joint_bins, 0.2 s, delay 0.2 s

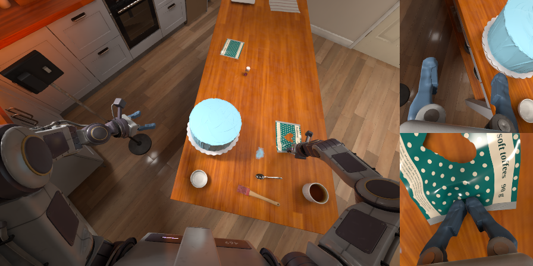R joints 98 53 31 67 31 -17 122, 423 -479 15, 20 -3 -98, -13 -99 0, 0. L joints 142 1 -34 119 -60 7 132, 443 238 249, 63 -44 -64, -57 -82 0, 72. Torso joints 610. Base. Camera 216 4 727, 36 2 -93, 6 -100 0

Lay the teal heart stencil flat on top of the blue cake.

148 129 125 133 143 124 125 0 128 128 128 128 128 128 128 255 128 128 128 128
